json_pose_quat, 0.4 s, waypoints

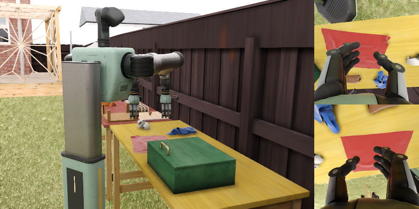R 624 -41 193, 0 0 -100, -74 -67 0, 34, tips 0 -26 145, 23 25 147, 0 25 147, -23 25 146. L 483 129 191, -1 0 -100, 74 68 -1, 34, tips 0 26 145, 23 -25 147, 0 -25 146, -23 -25 146. Base. Camera -1117 -1084 634, 83 53 -18, 54 -84 1
{"right": {"position": [0.624, -0.041, 0.193], "rotation": [0.001, 0.914, -0.405, 0.002], "gripper": 0.034, "thumb": [0.000, -0.026, 0.145], "index": [0.023, 0.025, 0.147], "middle": [0.000, 0.025, 0.147], "ring": [-0.023, 0.025, 0.146]}, "left": {"position": [0.483, 0.129, 0.191], "rotation": [0.004, -0.401, -0.916, 0.002], "gripper": 0.034, "thumb": [0.000, 0.026, 0.145], "index": [0.023, -0.025, 0.147], "middle": [0.000, -0.025, 0.146], "ring": [-0.023, -0.025, 0.146]}, "base": [0.000, 0.000, 0.000]}

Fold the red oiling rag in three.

{"right": {"position": [0.625, -0.041, 0.113], "rotation": [0.002, 0.914, -0.405, 0.002], "gripper": 0.033, "thumb": [0.000, -0.025, 0.145], "ring": [-0.023, 0.026, 0.147]}, "left": {"position": [0.484, 0.129, 0.112], "rotation": [0.005, -0.401, -0.916, 0.002], "thumb": [0.000, 0.027, 0.145], "middle": [0.000, -0.024, 0.147], "ring": [-0.023, -0.025, 0.147]}}
